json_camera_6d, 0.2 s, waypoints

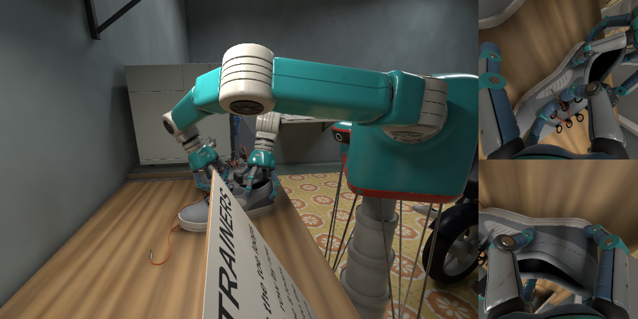R 51 99 691, -18 98 -4, 89 14 -43, 84, tips 0 -51 123, 55 0 123, 0 46 123, -58 0 123. L -59 76 679, 47 84 27, 80 -54 25, 12, tips 0 13 111, 94 0 109, 0 -13 111, -95 0 109. Base. Camera 364, -3 -95 -30
{"right": {"position": [0.051, 0.099, 0.691], "rotation": [0.415, 0.114, 0.903, 0.892, 0.141, -0.428], "gripper": 0.084, "thumb": [0.000, -0.051, 0.123], "index": [0.055, 0.000, 0.123], "middle": [0.000, 0.046, 0.123], "ring": [-0.058, 0.000, 0.123]}, "left": {"position": [-0.059, 0.076, 0.679], "rotation": [-0.358, -0.097, 0.929, 0.805, -0.536, 0.255], "gripper": 0.012, "thumb": [0.000, 0.013, 0.111], "index": [0.094, 0.000, 0.109], "middle": [0.000, -0.013, 0.111], "ring": [-0.095, 0.000, 0.109]}, "base": [0.000, 0.000, 0.000]}

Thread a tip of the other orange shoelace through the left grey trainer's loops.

{"right": {"position": [0.050, 0.102, 0.692], "rotation": [0.419, 0.122, 0.900, 0.891, 0.135, -0.434], "gripper": 0.069, "thumb": [0.001, -0.017, 0.116], "index": [0.007, -0.003, 0.111], "middle": [0.012, 0.004, 0.109], "ring": [-0.023, -0.003, 0.120]}, "left": {"position": [-0.057, 0.077, 0.673], "rotation": [-0.358, -0.097, 0.929, 0.804, -0.537, 0.255], "gripper": 0.010, "thumb": [0.000, 0.010, 0.112], "index": [0.096, 0.000, 0.109], "middle": [0.000, -0.011, 0.111], "ring": [-0.096, 0.000, 0.108]}, "base": [0.000, 0.000, 0.000]}
